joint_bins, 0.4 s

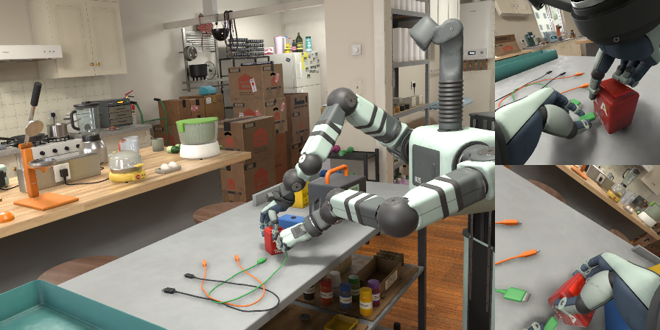R joints 130 -9 20 95 42 -14 73, 567 -162 60, 19 18 -97, 37 -92 -10, 34, tips 15 3 104, 14 61 105, 5 39 52, -8 36 47. L joints 76 16 91 98 41 52 -10, 535 -99 35, 17 -61 -77, -97 -22 -4, 3, tips 14 -28 104, 13 -50 106, 5 -38 53, -9 -36 47. Torso joints 694. Base. Camera 852 1224 573, -16 -97 -20, -98 18 -7

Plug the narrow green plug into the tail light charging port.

128 129 128 128 128 129 128 58 128 128 128 128 128 128 128 128 128 128 128 128 129 126 125 127 123 129 125 0 128 128 128 128 128 128 128 128 128 128 128 128 128 128 128 128
